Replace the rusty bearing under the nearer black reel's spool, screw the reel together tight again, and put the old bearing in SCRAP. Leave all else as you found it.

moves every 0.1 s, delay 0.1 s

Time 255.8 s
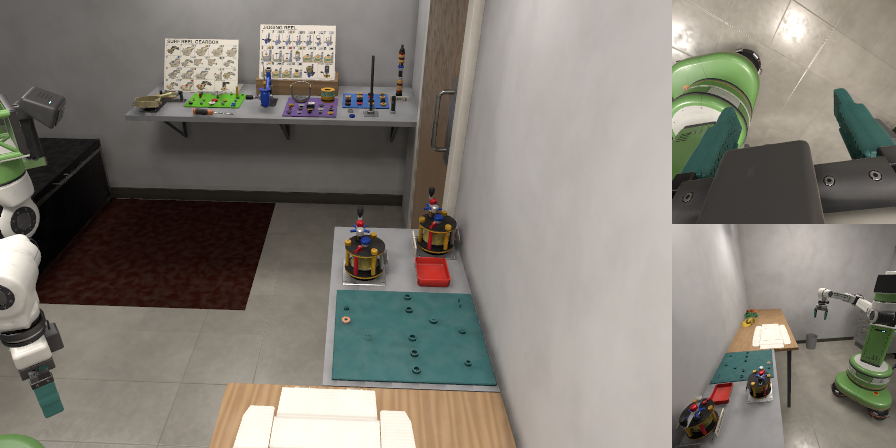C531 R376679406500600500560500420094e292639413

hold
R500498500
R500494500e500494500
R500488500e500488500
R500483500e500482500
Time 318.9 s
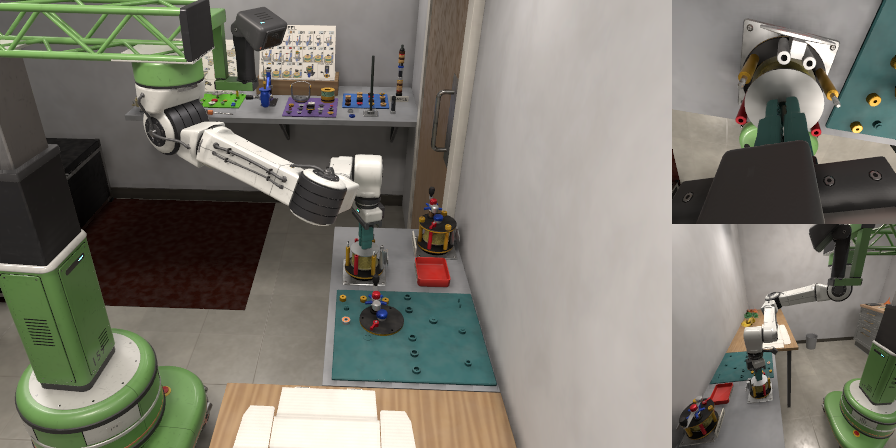C531 R521700557500600500535500406007e490621479

R500460500e502475495
R500455500e502471495
R502457498e501474496
R513466485e496479490
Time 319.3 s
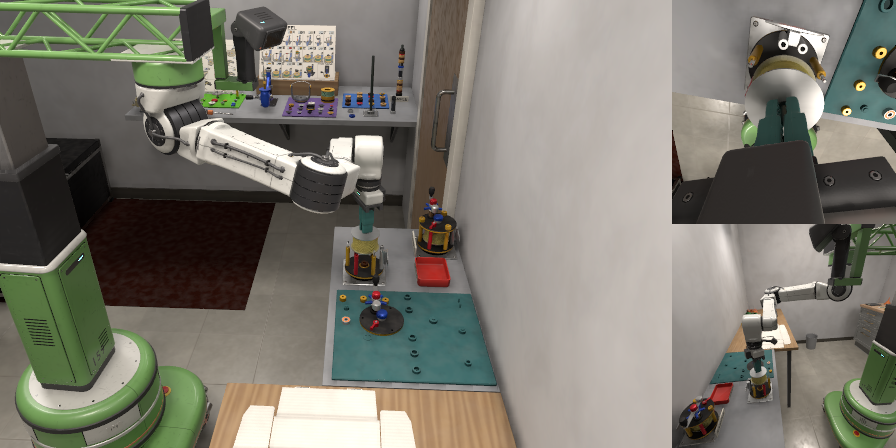C531 R521686557500600500535500406007e491612477

R526476471e492481485
R534488462
R537496459
R538502457
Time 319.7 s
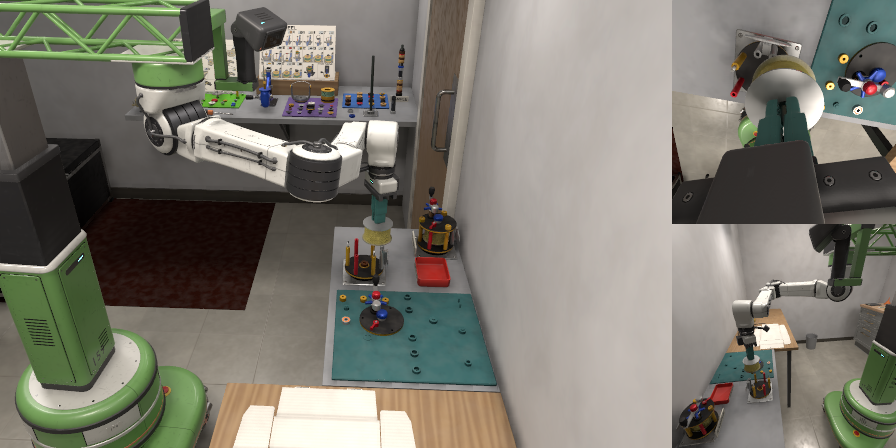C531 R530675546500600500535500406007e488605472

R537507458
R531521465e497509497
R523536473e499517501
R513547485e501525505
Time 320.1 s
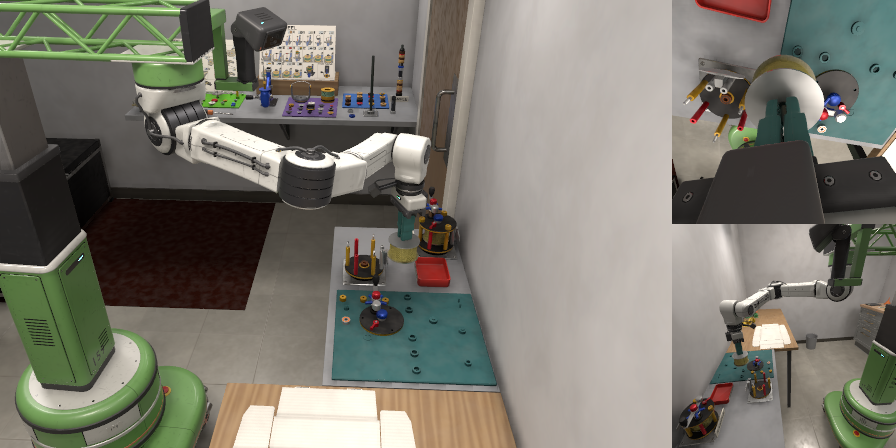C531 R545679530500600500535500406007e486607469

R505552495e500531507
R500545500e500527507
R499532502e500519506
R499519502e500512504
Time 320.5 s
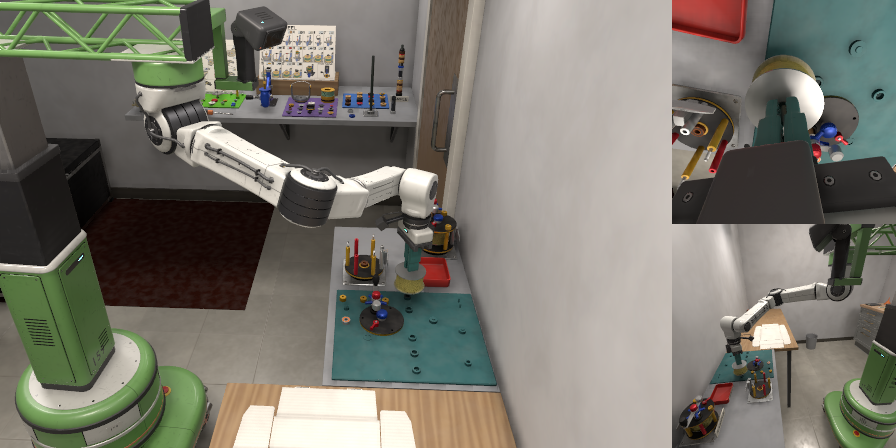C531 R549699525500600500535500406007e486618471

R499511501e500506502
R499506500e500502501
R500503500
R500501500
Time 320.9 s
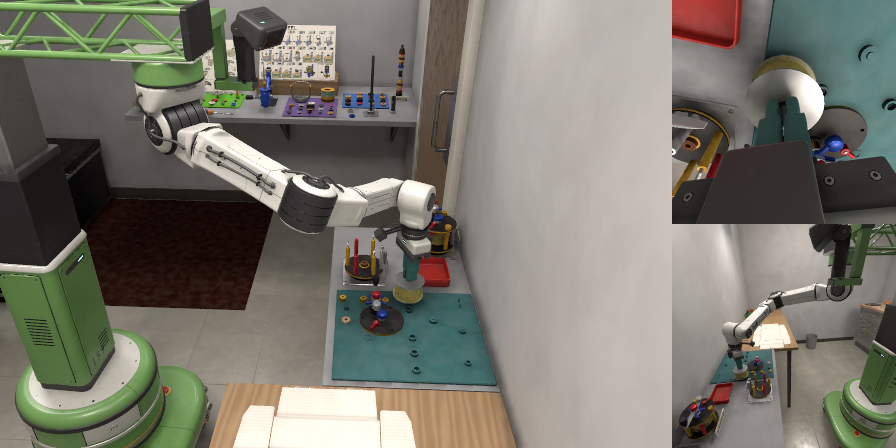C531 R548705526500600500535500406007e486621472

hold
hold
hold
R500499500500500500513
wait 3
